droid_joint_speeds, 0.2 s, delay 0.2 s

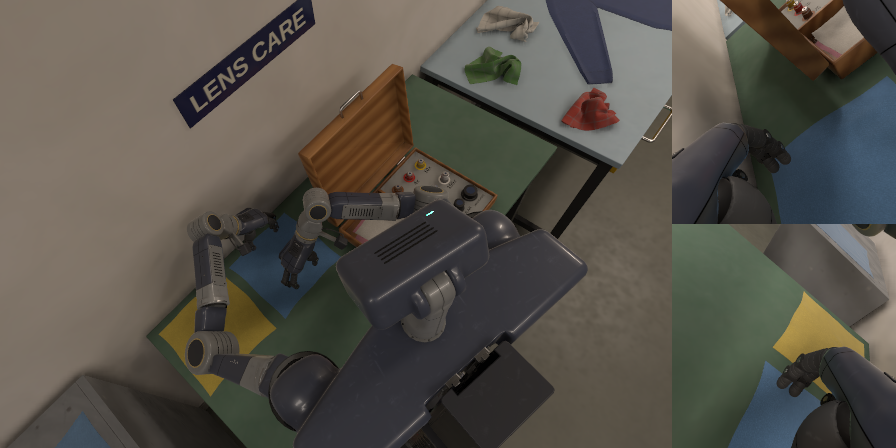R joints 19 54 -68 87 76 -78 -43, 414 51 96, 0 0 -100, -17 98 0, 67, tips 15 5 125, 24 87 126, 7 88 125, -10 40 66, -21 39 59. L joints 24 66 -65 58 87 -74 -56, 585 76 99, -1 0 -100, -18 98 0, 67, tips 15 -5 124, 24 -88 125, 7 -88 125, -10 -40 66, -21 -39 60. Torso joints 576. Base. Camera -81 170 1224, 43 -22 -87, -61 -78 -11

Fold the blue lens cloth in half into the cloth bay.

[-0.01, -0.02, 0.00, -0.12, 0.00, 0.04, -0.12, 0.30, 0.000, 0.000, 0.000, 0.000, 0.000, 0.000, 0.000, 0.000, 0.000, 0.000, 0.000, 0.000, 0.000, 0.000, 0.000, -0.10, -0.01, 0.03, -0.20, 0.01, 0.04, -0.13, 0.30, 0.000, 0.000, 0.000, 0.000, 0.000, 0.000, 0.000, 0.000, 0.000, 0.000, 0.000, 0.000, 0.000, 0.000, 0.000, 0.000, 0.000, 0.000, 0.00]
